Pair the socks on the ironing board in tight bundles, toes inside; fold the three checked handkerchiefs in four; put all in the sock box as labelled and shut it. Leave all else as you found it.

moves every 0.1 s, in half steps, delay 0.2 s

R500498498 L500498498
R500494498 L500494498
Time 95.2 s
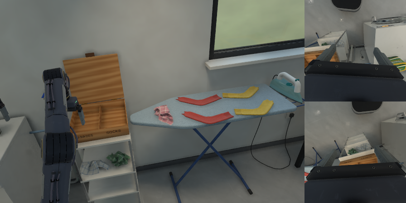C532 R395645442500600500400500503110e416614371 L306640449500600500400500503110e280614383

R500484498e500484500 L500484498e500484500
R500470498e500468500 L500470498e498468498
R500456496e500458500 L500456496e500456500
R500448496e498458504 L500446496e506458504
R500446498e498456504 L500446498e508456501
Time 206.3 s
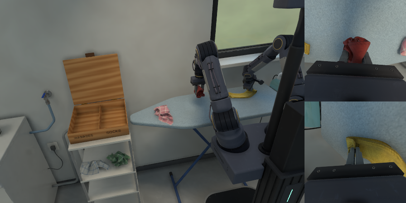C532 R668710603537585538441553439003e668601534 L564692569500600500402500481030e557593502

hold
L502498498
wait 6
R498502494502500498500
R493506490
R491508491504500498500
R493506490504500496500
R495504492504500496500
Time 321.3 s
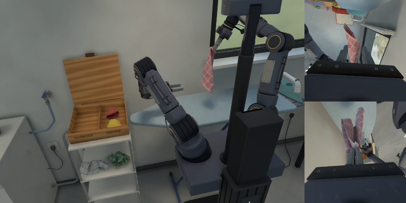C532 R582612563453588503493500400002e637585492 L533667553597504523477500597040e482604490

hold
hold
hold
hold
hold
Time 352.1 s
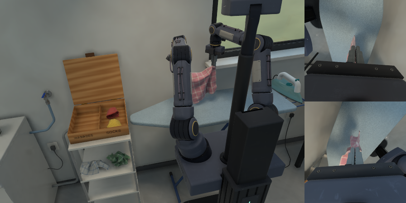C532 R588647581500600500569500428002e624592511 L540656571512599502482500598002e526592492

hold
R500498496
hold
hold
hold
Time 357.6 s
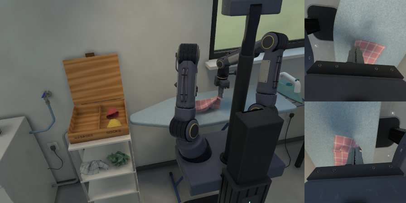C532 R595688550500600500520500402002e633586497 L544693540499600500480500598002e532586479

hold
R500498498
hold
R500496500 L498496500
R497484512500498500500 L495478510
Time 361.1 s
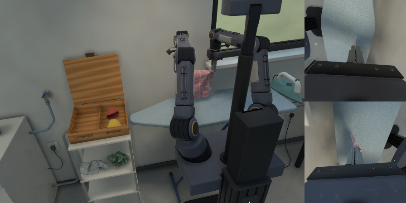C532 R589655585500600499536500407002e622594513 L536652574500600500481500598002e530595496

hold
hold
hold
hold
hold
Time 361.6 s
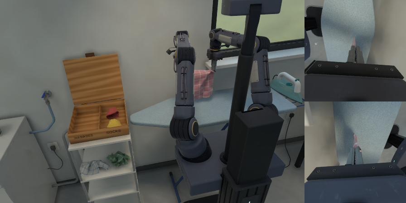C532 R589655585500600499536500407002e622594513 L536652574500600500481500598002e530595496

hold
hold
hold
hold
hold
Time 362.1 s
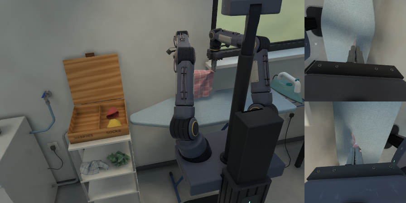C532 R589655585500600499536500407002e622594513 L536652574500600500481500598002e530595496

hold
hold
hold
hold
hold
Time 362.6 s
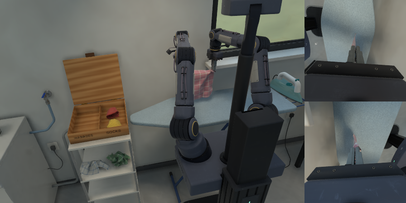C532 R589655585500600499536500407002e622594513 L536652574500600500481500598002e530595496

hold
hold
hold
R501514490 L501512490
R503528484502504500500 L503528482
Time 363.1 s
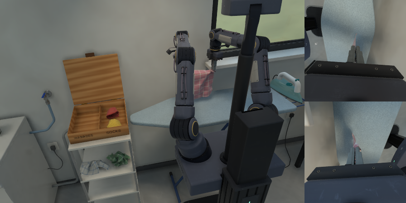C532 R589655585500600499536500407002e622594513 L536652574500600500481500598002e530595496

R504532478 L502532478
R506530477500504500500 L504532476
R506532477500504500500 L504532476
R506532475500506500500 L504532476
R504530474 L504530474e509492483
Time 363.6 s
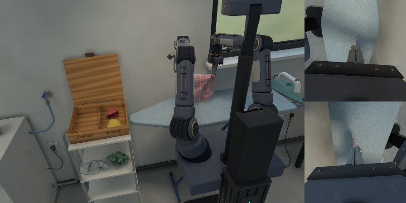C532 R591664580500600500533500405002e625592510 L537661569500600500481500598002e530592492

R504530474500504498500 L506530473e509492483
R506530471500506498500 L504528472
R504528472 L504528472
R506528469500504500500 L504530470
R506526469 L506528469
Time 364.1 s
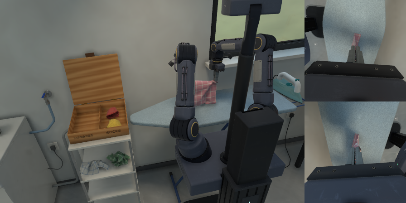C532 R592673573501600500529500404002e627590507 L538669563500600500481500598002e531590487

R505526467 L505528467
R507528467500502500500 L505528465
R507526467 L505526465
R507526465500502500500 L507526465
R507526463500502500500 L507526463
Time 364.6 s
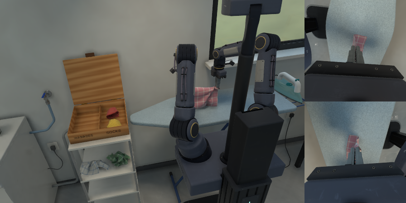C532 R594680565501600500527500404002e629589504 L540677554500600500481500598002e530588483

R507526461 L505528461
R507524459500502500500 L507526459
R507524459 L507524459
R509524459500502500500 L507526459
R509524457500504500500 L507526457
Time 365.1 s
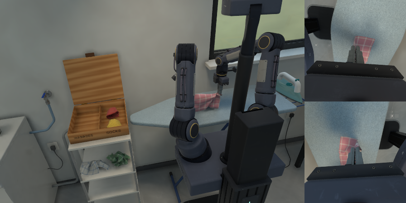C532 R596687556501600500525500403002e632587500 L542684545500600500481500598002e529586478

R509522457 L509524457
R507520457500502500500 L507522457e509494481
R504512474 L504512472e509496487
L501504488e504498496
R500498498 Le500500502
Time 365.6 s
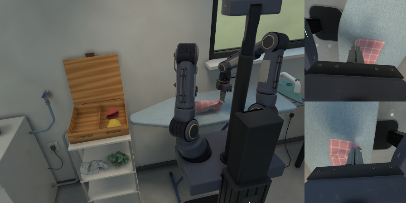C532 R598693546500600500523500403002e634586497 L543690535500600500481500598002e529584475

R500498498 L498500500500500502500
L500498498
hold
hold
R502500498
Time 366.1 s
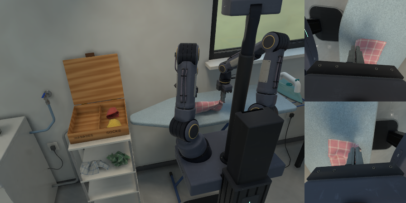C532 R598693546500600500523500403002e634586496 L543691535500600500481500598002e530584474

R506500498
R508500497
R508500499
R508500499
R498498498
hold
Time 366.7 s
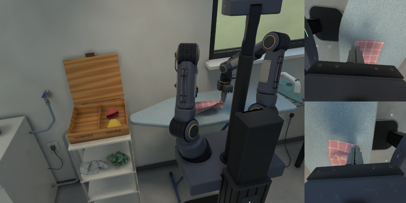C532 R599693546500600500523500403002e635586496 L544691535500600500481500598002e530584474

hold
hold
hold
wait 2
R495500512502494500500 L497500512496500498500
R490500525502486500500 L496500528490500497500
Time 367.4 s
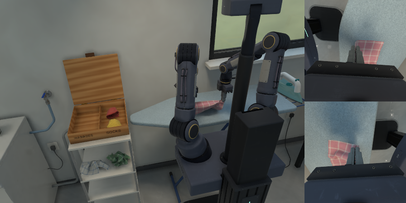C532 R599693546500600500523500403002e634586496 L543691535500600500481500598002e530584474

R488502531500484500500 L495504537488500497500
R490504531500484500500 L497504534488500497500
R492504529500484500500 L496504530488500497500
R492504527500482502500 L496506528488500497500
R492506525500482502500 L494508529486500497500
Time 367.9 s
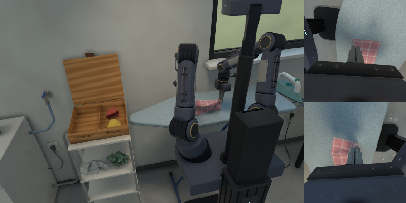C532 R597694553500600500535500406002e632588502 L543691543502600491481510598002e532589485

R494510525502482500500 L494510529486500497500
R494512525502480500500 L496514528486500497500
R494514525502478500500 L494516527484500497500
R496518520500480500500 L494518525484500497500
R496518520500480500500 L496520524486500497500
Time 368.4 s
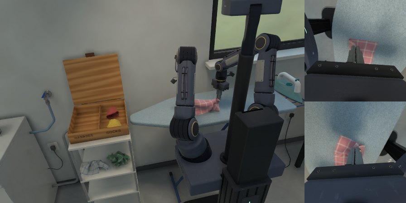C532 R595697560500600500551501414002e630591509 L541695551505597477481523595002e532598499

R495518518500480500500 L496522522486500497500
R495518518500480500500 L496522520484500495500
R495520516500480500500 L497522518484500495500
R495522514502480500500 L497524518484500497500
R497522512502480500500 L497526516484500497500
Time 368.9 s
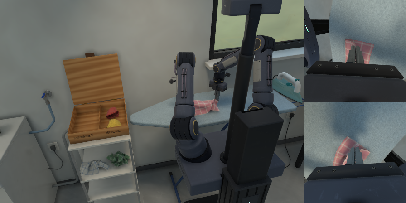C532 R594702566500600500566500425002e628595515 L540700558508593463483538591002e532610511

R497522512500480500500 L497528514484498497500
R497524512500480500500 L497528512484498497500
R497524510500480500500 L497528510484500497500
R498514506 L498518504490500497500
R500504500502496500500
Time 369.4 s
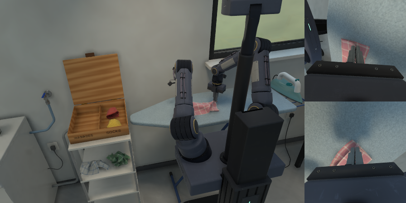C532 R593708570500600500577500437002e627599520 L540707562510586450483550585002e531622520

hold
hold
hold
R496508500498498500500 L498506504
R494516500498496500500 L499512508498500500500
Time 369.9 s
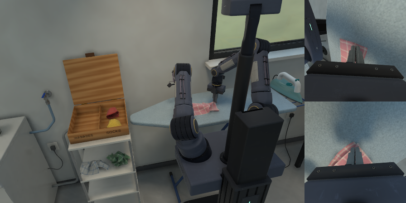C532 R593710571500600501581501441002e627600521 L540709563511584447484555582002e531627523

R494518502 L501516510496502500500
R496514500500496500500 L501514508
R498510500 L500510506498500498500
R498506498500496500522 L500504502498500498513
L498500500498500500500
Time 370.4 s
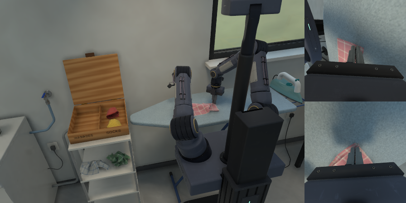C532 R592714571500600500582500443002e626603524 L540713565510583445484556581002e530634526

hold
hold
L500500498
hold
hold
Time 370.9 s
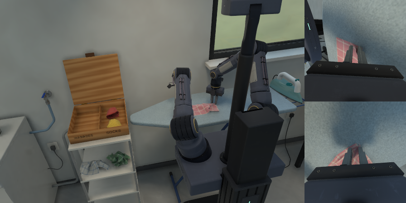C532 R592715571500600500583500444024e626603525 L540713566511582444484557581015e530635526

hold
L500498496
hold
L500496498
hold
L500496498
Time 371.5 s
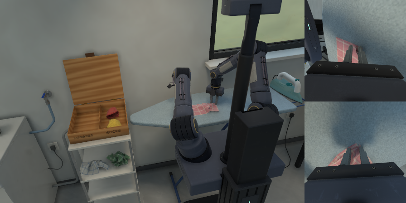C532 R592715571500600500583500444024e626603525 L540713566511582444484557580015e530635526

R500494500 L498494504
R500488502 L497488510502500500500
R502478504 L493484517504500500500
R504472506 L492480523
R504466506 L494476521504500502500
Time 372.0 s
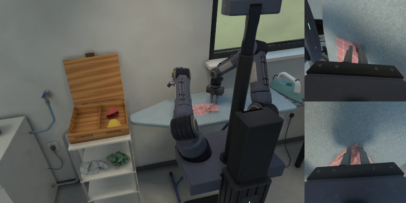C532 R592713572500600500583500444024e627602524 L539711568511583445484556581015e530636526

R504466504500502500500 L495474514506500502500
R506466500500514500500 L494470504514496505500
R508466497500528500500 L494470496523490508500e512426471
R508462495500534500500 L491464493527488510500
R510460495500536498500 L489460489529488510500
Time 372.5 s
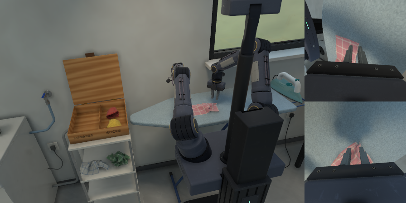C532 R594704573500600500577500436024e628599520 L538704572509588454480547586015e530629524

R512458495500536498500 L487456485529490510500
R513456493500534500500 L486456481527490510500
R515452491500536500500 L484450477529490510500
R513454489500534500500 L486452473527490508500
R507472491500520500500 L490468481516494505500
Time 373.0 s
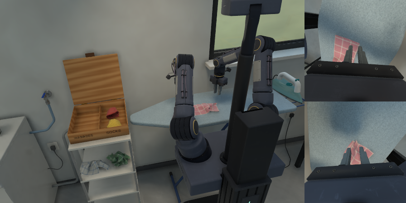C532 R597693572500600500552500415024e630594513 L534693568504598479467521592015e532606507

hold
R500500500
hold
R500498496500502500503 L498498496
R502498494500514500500 L485492491502498502500
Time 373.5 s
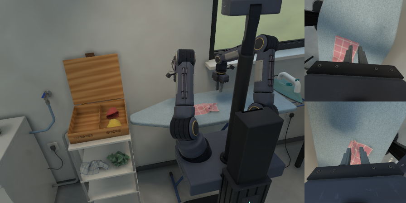C532 R598689572500600499544499410024e631593511 L533689566503599486465514593015e531600502

R501498492500528500500 L473488486504494502500
R501498490502534500500 L467486483504494502500
R499500488502536500500 L465486483504494502500e491486483
R499500490500536500500 L465486485504494502500e491486483
R499500490500536500500 L465486483506494502500e486484481
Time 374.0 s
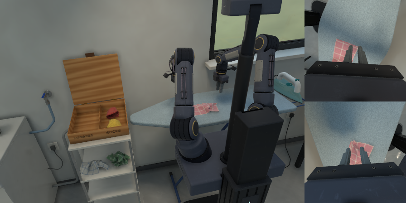C532 R598689570500600500522500402027e630592509 L527687563502599489461511591015e529597498

R499500490500534500500 L465488483504494502500e484486481
R501502490500534500500 L465488483504494502500e484488481
R501502490500534500500 L464488481504494502500e484488481
R501502490500534498500e484496495 L464488481504494502500e484486479
R499502490500536500500 L462486481506494502500e484486479
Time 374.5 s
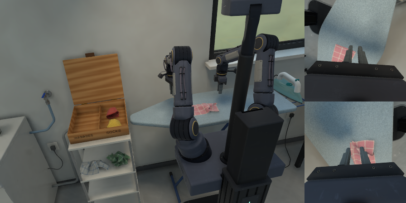C532 R599690568500600500490500401027e629590507 L517684559501600493455506589015e525592492

R497502492500536500500 L462486481504494500500
R499502492500536500500 L464486481504494502500
R499504490500536500500 L462488481504494502500
R499504490500534500500 L464488481504494502500
R499502492500534500500 L462488479504494502500
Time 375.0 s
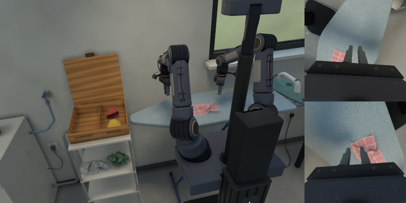C532 R598691566500600500458500409027e626589506 L507681555500600498451502587015e520589486

R499504492500534500500 L460488479504492502500
R497506492502534500500 L458488475502490500500
R497508490500536500500 L454486474500490500500
R495508490500536500500 L450484472498490500500
R495508492500534500500 L450486472500490500500
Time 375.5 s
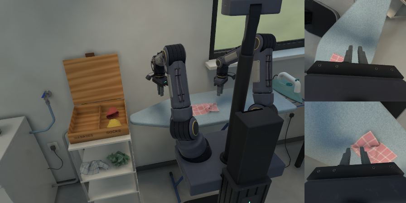C532 R598693564500600500431500428027e623589505 L496677549500600500444500583015e515586479

R493512492500534500500 L448486470500490500500
R493514490500536500500 L447486468500490500500e487496483
R493514490500536500500 L449486470500490500500
R493514490500536500500 L456486471500490500500
R493516492500534500500 L458488475500490502500
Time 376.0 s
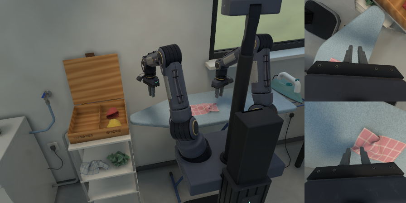C532 R596696562500600500413500451027e620589505 L484674542500600500437500578015e511585475

R495518492500536500500 L464490479500490502500
R496518494500536500500 L470492480500490500500
R496520494502536500500 L479494486500490500500
R498520496502534500500 L485494489500490500500
R498522496500522504500
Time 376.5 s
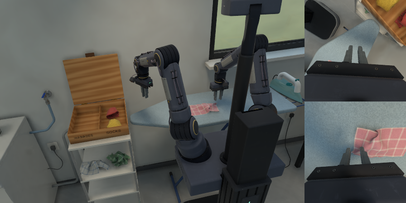C532 R595701561500600500402500482027e616590506 L474672537500600500430500572015e507585471

R500526496498512506500
R500530496500506506500
R500530496500506506500
R500534496500506506500
R502534498500506506500
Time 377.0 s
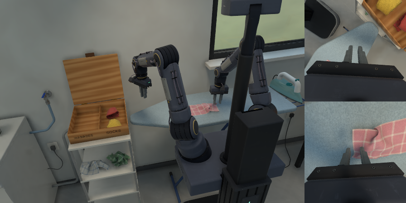C532 R594708560497600500400497498027e613592509 L473672536500600500428500569015e507585471

R500520498
hold
R500500498
hold
hold
hold
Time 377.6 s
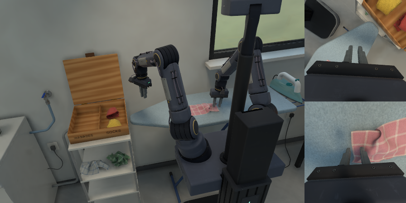C532 R594714560494600500400494501027e613594513 L473672536500600500428500569015e507585471

hold
R502500498500500502500
R502502498
R500504498
R500504500
R500504500
R502504498
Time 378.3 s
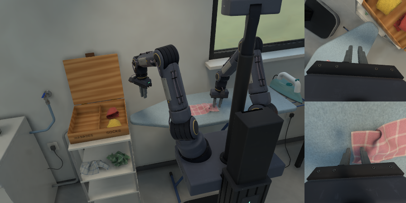C532 R594715560493600500400493501027e613595514 L473672536500600500428500569015e507585471

R502504498
hold
R500502500
R498504498500500500495
R498504498
